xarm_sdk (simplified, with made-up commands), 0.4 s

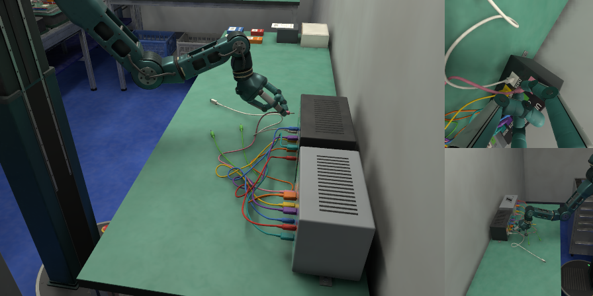R 654 126 949, 78 -6 -62, 62 -5 79, 20, tips 0 29 106, 12 7 155, -10 6 154. Base. Camera 660 -893 1488, -15 82 -56, 98 18 -1
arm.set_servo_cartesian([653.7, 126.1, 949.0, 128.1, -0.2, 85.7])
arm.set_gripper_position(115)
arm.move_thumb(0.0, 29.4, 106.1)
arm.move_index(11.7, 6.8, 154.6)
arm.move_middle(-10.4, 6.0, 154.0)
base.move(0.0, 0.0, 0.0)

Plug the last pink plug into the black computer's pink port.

arm.set_servo_cartesian([658.4, 126.7, 951.7, 129.8, -0.1, 84.8])
arm.set_gripper_position(28)
arm.move_thumb(0.0, 29.3, 106.2)
arm.move_index(-4.7, -2.9, 145.4)
arm.move_middle(4.2, -2.2, 146.0)
